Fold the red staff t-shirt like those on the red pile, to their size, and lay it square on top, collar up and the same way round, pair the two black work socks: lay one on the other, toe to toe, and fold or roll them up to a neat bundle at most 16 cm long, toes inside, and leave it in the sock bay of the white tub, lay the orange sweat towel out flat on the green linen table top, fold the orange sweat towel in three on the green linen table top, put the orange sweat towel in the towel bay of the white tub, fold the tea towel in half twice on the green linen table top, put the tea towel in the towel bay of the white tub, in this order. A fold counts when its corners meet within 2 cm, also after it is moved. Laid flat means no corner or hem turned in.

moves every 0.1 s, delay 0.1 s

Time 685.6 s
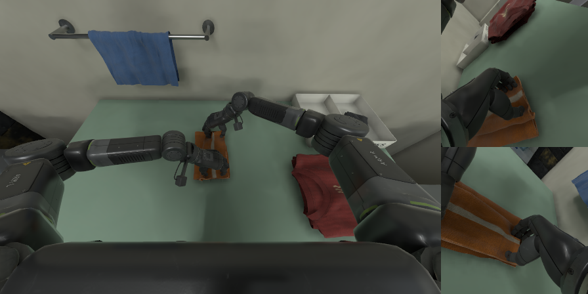C557 R490641359497600501400497504042t515518624i521576626m504575625r487575622l472577609e573581311 L490642312503600500400503491048t515486624i521423626m504423625r487423622l472420610e389584293 E500554

R504502499t502523495i499488498m500494499 L502502499t502474495i500513498m500506498
R504501499t502526492i499485496m500492498r500497500l500498500 L502502499t503470492i499515497m500509498r500502500l500503500
R504501499500499501500t502521493i499486497m500492499r500496500l500496500 L503502499t502478493i499513497m500509498r500504500l500504500
R504500499t501511496m500493499r500495500l500494500 Lt501488497i500510498m500508499r500506500l501506500
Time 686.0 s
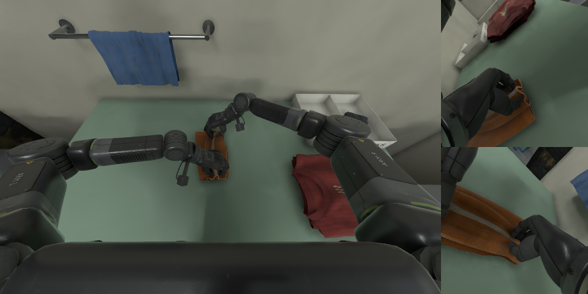C557 R491642359495600501400495504008t517543619i520563623m504568623r487569622l472571609e575581311 L491642311502600500400502491015t516462620i521434624m504429624r487429622l472427610e391584294 E500554

R504500499500500501500t501506499m500495500r500495500l501494500 L503501499t500495500i500508499m500506500r500506500l501506500
R504499499t500505499i500492498m500496500r500495500l501495500 Lt500497500r500505500l500505500
R504500499t500504500r500495500l500496500 L503501500t500498500i500506499m500504500r500505500l500505500
R504500499500500501500t500505499m500496499l500497500 L503501500t500498500m500504500r500504500
